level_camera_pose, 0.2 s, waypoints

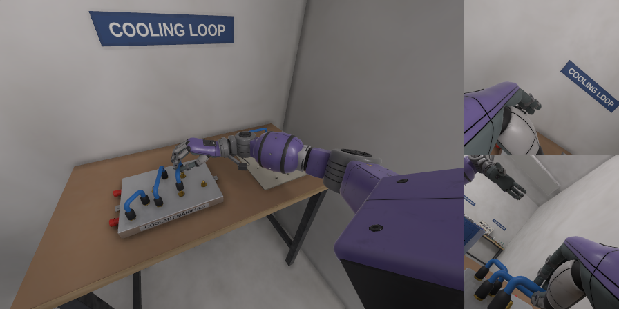R -165 343 415, -75 64 -13, -62 -76 -17, 8, tips 15 35 124, 21 58 125, 4 58 125, -13 58 121. L -308 135 145, 65 25 72, 72 10 -69, 96, tips 15 12 123, 21 -106 124, 4 -106 125, -13 -107 122. Camera 457, 0 58 81, 100 0 0
R459586354425564487438424483008t500500500i500500500m500500500r500500500 L423534286565525572572510431096t500500500i500500500m500500500r500500500

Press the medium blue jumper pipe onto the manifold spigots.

R459588354425565487436424488000t501516495i500490495m500496498
